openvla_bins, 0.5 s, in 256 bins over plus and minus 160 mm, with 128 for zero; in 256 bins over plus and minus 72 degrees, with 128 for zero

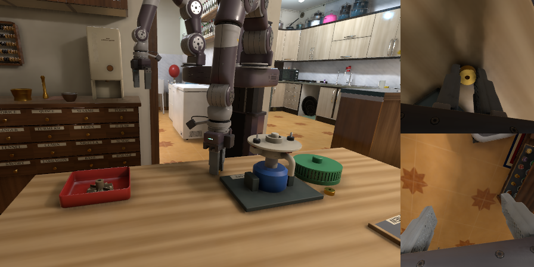R -279 -230 1063, -3 96 27, 69 22 -69, 94. L 50 108 684, -3 96 28, 51 -22 83, 23. Base. Camera 305, 3 -96 -27

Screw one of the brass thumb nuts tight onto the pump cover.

128 128 128 128 128 128 255 128 113 123 128 126 127 1 128 128 128
